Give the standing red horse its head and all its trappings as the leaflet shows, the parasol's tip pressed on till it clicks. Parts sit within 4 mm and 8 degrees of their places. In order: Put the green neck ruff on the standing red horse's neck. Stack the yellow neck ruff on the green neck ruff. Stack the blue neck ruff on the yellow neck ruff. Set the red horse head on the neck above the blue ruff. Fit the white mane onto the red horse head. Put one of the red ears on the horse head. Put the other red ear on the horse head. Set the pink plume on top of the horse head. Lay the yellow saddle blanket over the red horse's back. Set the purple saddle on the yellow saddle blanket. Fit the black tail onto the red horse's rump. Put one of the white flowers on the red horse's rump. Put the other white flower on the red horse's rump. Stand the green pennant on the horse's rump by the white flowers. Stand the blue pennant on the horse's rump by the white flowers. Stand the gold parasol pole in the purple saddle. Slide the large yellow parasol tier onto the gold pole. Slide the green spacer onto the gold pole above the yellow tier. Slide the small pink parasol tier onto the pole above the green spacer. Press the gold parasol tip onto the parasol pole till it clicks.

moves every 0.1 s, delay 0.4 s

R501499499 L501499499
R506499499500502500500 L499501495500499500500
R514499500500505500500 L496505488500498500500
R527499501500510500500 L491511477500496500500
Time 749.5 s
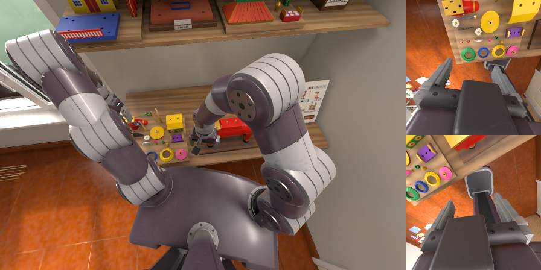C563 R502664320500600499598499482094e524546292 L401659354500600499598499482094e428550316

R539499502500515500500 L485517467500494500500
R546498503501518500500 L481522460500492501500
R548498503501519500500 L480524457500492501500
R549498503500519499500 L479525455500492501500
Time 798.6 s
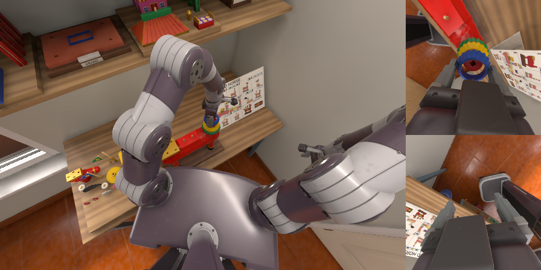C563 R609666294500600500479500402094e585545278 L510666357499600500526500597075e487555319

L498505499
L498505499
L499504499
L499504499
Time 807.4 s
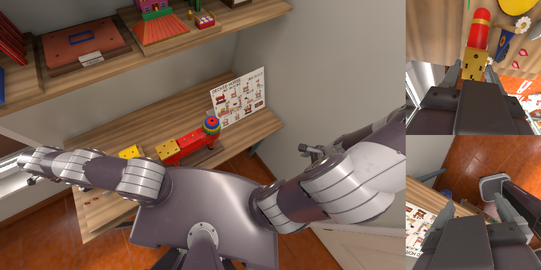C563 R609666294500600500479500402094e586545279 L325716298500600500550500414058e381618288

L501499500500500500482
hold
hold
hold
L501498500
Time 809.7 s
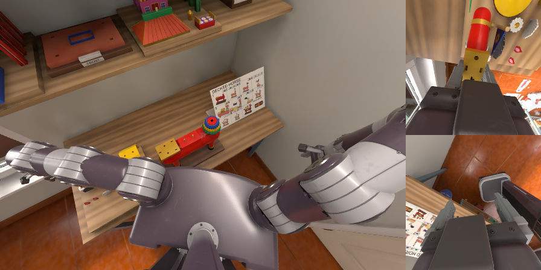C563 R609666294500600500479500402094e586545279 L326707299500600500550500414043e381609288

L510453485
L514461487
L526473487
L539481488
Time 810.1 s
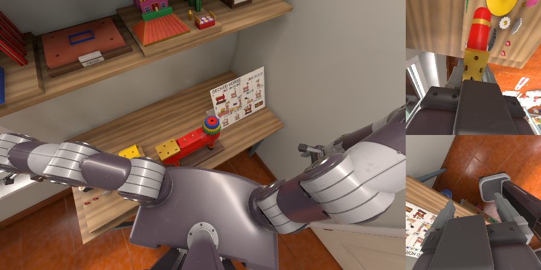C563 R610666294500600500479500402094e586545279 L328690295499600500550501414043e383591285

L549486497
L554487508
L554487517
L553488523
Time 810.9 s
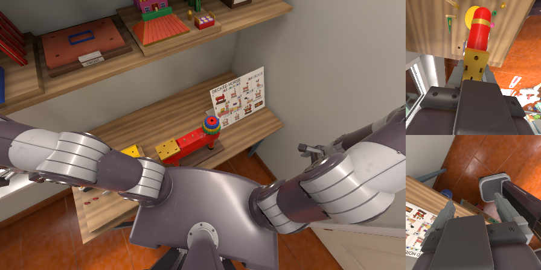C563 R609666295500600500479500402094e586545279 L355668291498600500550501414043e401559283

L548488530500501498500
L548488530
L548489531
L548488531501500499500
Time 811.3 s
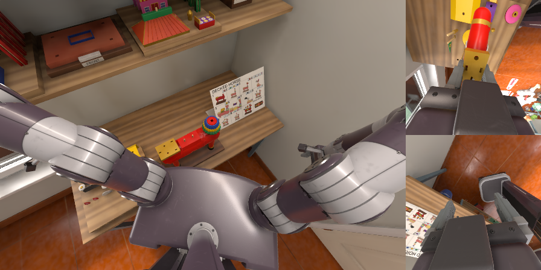C563 R609666294501600500479500402094e586545279 L376663302498600500550501414043e415549289

L548488531
L548488531
L548488531
L548488531501500498500
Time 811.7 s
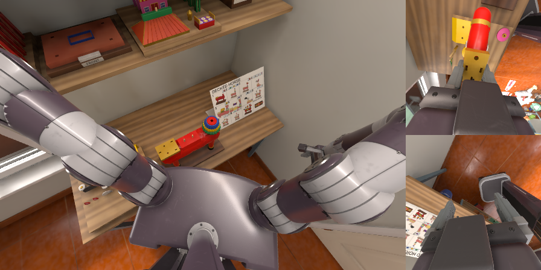C563 R609666294500600500479500402094e585545279 L396658315499600499550500413043e428543293

L549488530
L549488530
L549488528
L551488526
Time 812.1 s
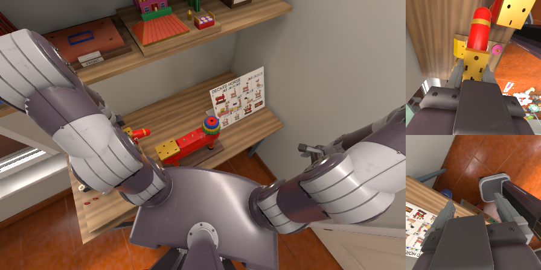C563 R609666294500600500479500402094e585545278 L416653328498600499550500413043e441539296

L551488524
L552488524
L552488522
L553488520
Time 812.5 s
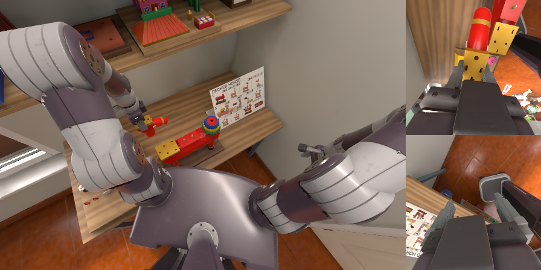C563 R609666294500600500479500402094e585545278 L436648340498600499550500413043e450538298

L553488517500500498500
L555488514
L556488511
L555489508
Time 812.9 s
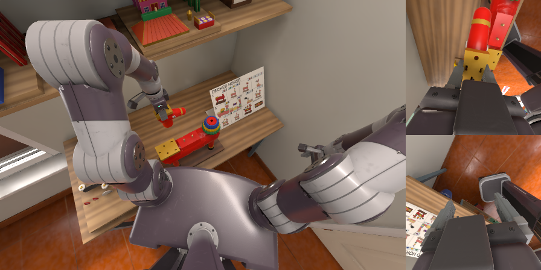C563 R609666294500600500479500402094e585545278 L458643350498600500550501413043e458538300

L556490503
L555491499
L546496497
L534502495
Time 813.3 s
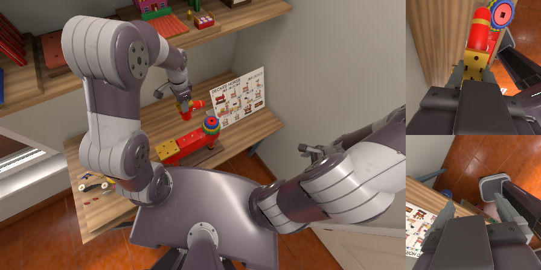C563 R609666294500600500479500402094e585545278 L480639356499600499550500413043e467539303

L521510496
L509514498
L502510499
hold
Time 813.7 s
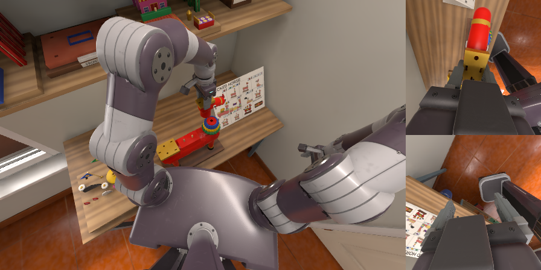C563 R609666294500600500479500402094e585545278 L502636357499600500550500413043e475541305

hold
hold
hold
hold
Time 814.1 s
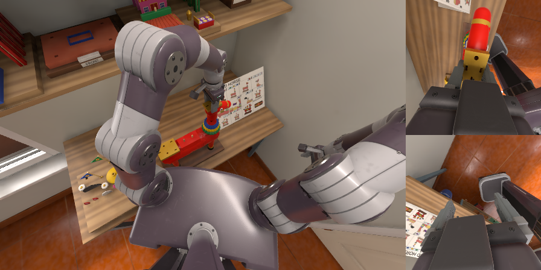C563 R609666294500600500479500402094e585545278 L508640356499600500550500413043e479543307

L497499499
L497499498
hold
hold
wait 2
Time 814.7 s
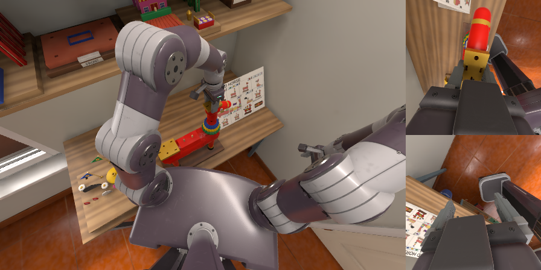C563 R609666294500600500479500402094e585545278 L508640356499600500550500413043e479543307

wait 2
L498500499
L498502498
L498504498
L498504498
L499504499
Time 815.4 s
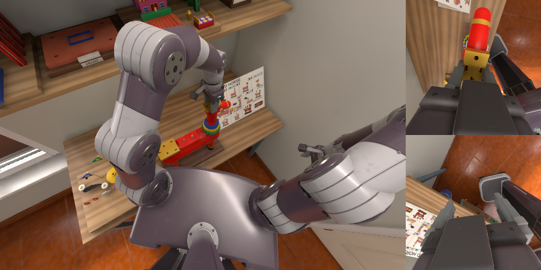C563 R609666294500600500479500402094e585545278 L508640356499600500550500413043e479543307

L499504499
L499504499
L498504498
L498504498
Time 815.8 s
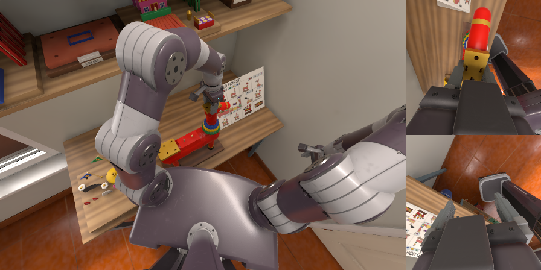C563 R609666294500600500479500402094e585545278 L508642355499600500550500413043e479543308

L499504499
L499504499
L499504499
L498504499
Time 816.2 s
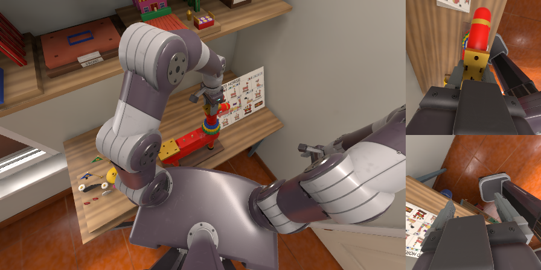C563 R609666294500600500479500402094e585545278 L508644355499600500550500413043e480544308

L498504499
L499504499
L499503499
L499502499
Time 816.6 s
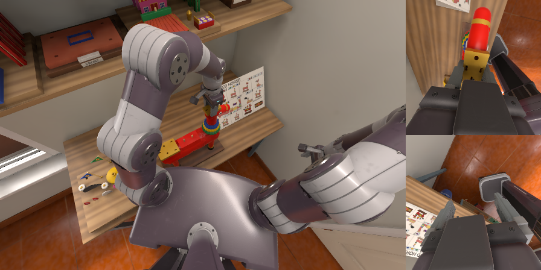C563 R609666294500600500479500402094e585545278 L508647355499600500550500413043e480545309

hold
hold
hold
L498499499500500500510
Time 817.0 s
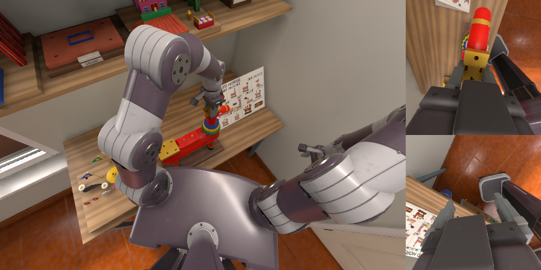C563 R609666294500600500479500402094e585545278 L508649356499600500550500413043e481546310

hold
hold
hold
hold
hold
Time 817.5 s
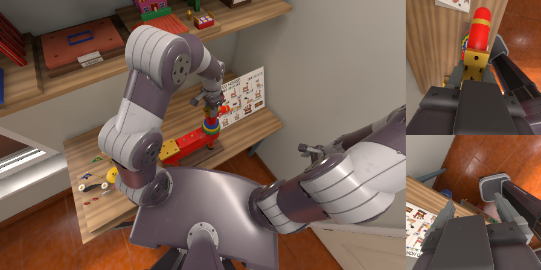C563 R609666294500600500479500402094e585545278 L508649356499600500550500413053e481546310

L499491498
L498482498
L495472498
L488468497500501500500
L475477495500502500500
L462490493500503500500
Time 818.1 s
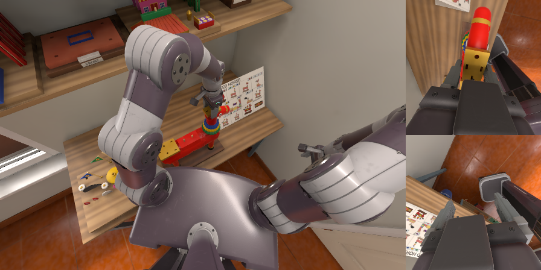C563 R609666294500600500479500402094e585545278 L508648355499600500550500413053e481545310

L453505491500503500500
L449515490500503500500
L449522489500503501500
L450526488500502501500
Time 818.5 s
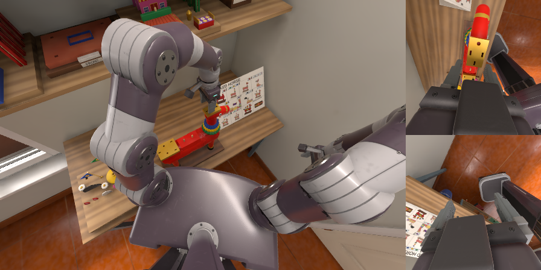C563 R609666294500600500479500402094e585545278 L503637355500600500549500413053e475540304

L452527488500502501500
L451528488500503501500
L451528488500503501500
L451528487500503501500
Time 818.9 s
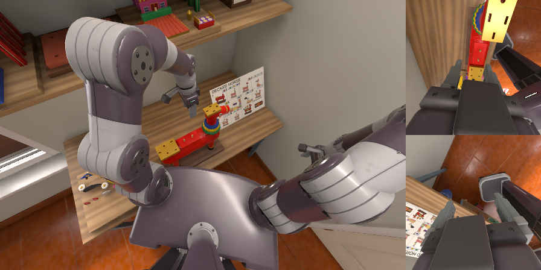C563 R609666294500600500479500402094e585545278 L483642351500600500544500410053e467538301

L452528485500503501500
L452528483501503501500
L453528481501503502500
L454528479500503502500
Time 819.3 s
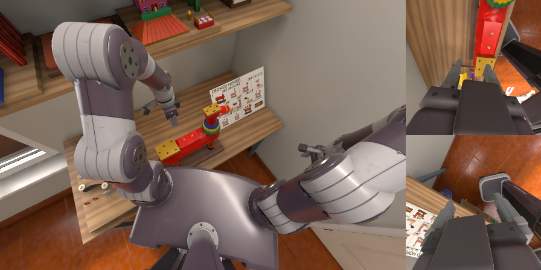C563 R609666294500600500479500402094e585545278 L463653346501600499541499409053e460541304

L454528477500503501500
L455528476500503501500
L456528474500503502500
L459528472500503502500
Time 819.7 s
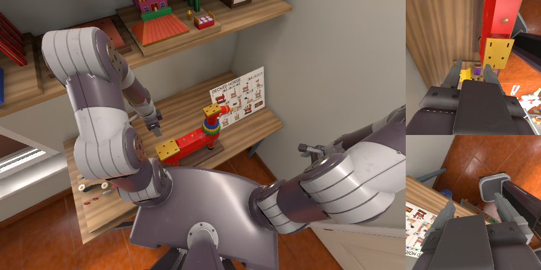C563 R609666294500600500479500402094e585545278 L443665340501600500537500407053e450545309

L460528470500503501500
L461529468500503501500
L463529465500503501500
L465528463500503501500
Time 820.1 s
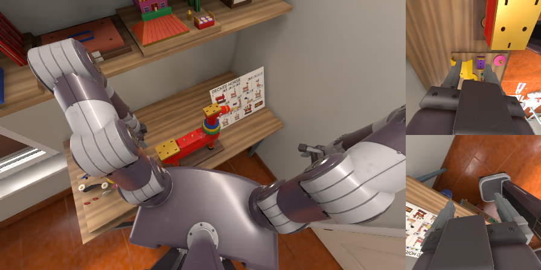C563 R609666294500600500479500402094e585545278 L425677330501600500533500405053e435553312

L467528462500502501500
L468528462500502501500
L471527465500503501500
L476526469500503501500
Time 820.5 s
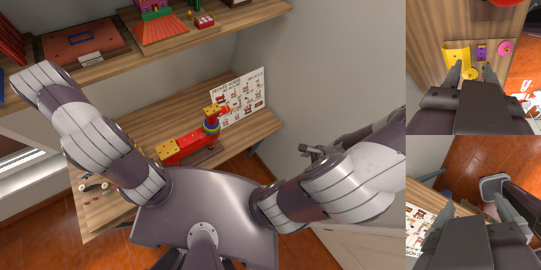C563 R609666294500600500479500402094e585545278 L411688319501600500529500404053e418563309

L484523479
L492518491
L497510498
hold
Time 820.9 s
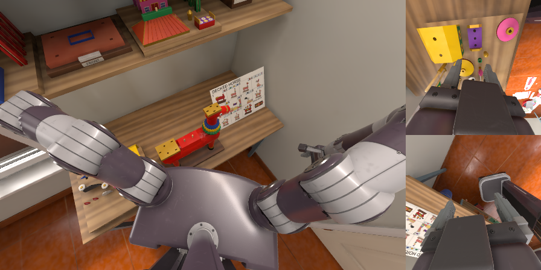C563 R609666294500600500479500402094e586545278 L397702302500600500525500403053e403575299

hold
hold
hold
hold
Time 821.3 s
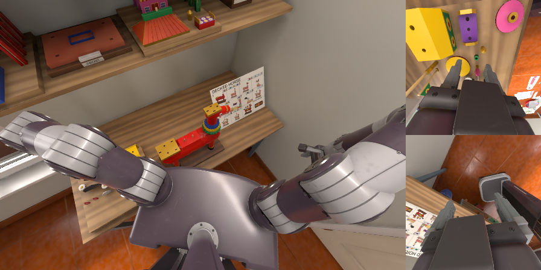C563 R609666294500600500479500402094e586545279 L393710297500600500523500403053e400583294

hold
L501500501
hold
hold
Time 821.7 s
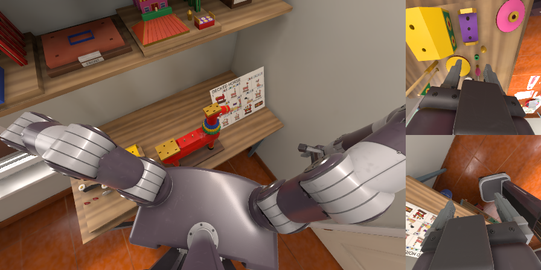C563 R609666294500600500479500402094e586545279 L393710297500600500523500403053e401583294

hold
R500498500 L500497499
R500492500e500492500 L500491499e500492500
R500483499e500483500 L500483499e500484500
R501476499e499477499 L500476500e500477500
R501473499e497475498 L501473500e500474501
